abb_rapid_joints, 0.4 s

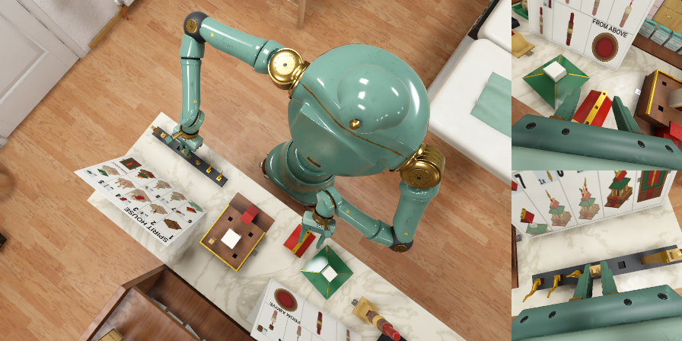R joints 78 86 -108 115 -144 44 39, 411 -436 953, 50 1 -87, 1 -100 0, 15. L joints 36 33 -70 133 51 -146 -36, 394 165 1003, 70 25 -67, 34 -94 0, 58. Torso joints 424. Base. Camera 449 -44 2166, -12 -10 -99, -61 79 0
T_ROB_R: MoveAbsJ [78.4,86.1,-108.4,115.2,-144.2,43.8,39.4], vmax, fine, tool0;
T_ROB_R: g_MoveTo 15.0;
T_ROB_L: MoveAbsJ [36.1,33.3,-70.4,133.3,51.4,-145.7,-35.7], vmax, fine, tool0;
T_ROB_L: g_MoveTo 57.5;
Set_torso [424.3];
Set_base [0.0,0.0,0.0];

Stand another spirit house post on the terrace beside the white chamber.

T_ROB_R: MoveAbsJ [79.8,87.6,-106.9,116.9,-142.0,46.5,36.1], vmax, fine, tool0;
T_ROB_R: g_MoveTo 0.0;
Set_base [0.0,-0.3,0.0];
